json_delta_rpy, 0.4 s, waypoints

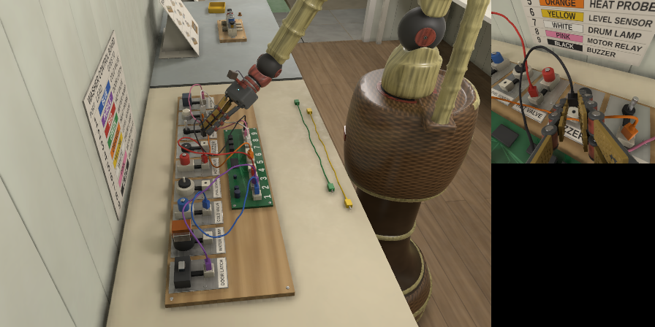R 645 160 91, 63 56 -55, 67 -75 0, 16. Base. Camera 358 1230 807, 12 -78 -62, -99 -15 -1

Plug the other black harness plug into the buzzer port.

{"arm": {"position": {"x": 2.0, "y": 0.3, "z": -6.0}, "rotation": {"roll": 1.0, "pitch": 1.3, "yaw": 0.0}, "grip": 0.00}, "base": {"forward": 0.0, "left": -0.2, "turn_left": 0.0}}
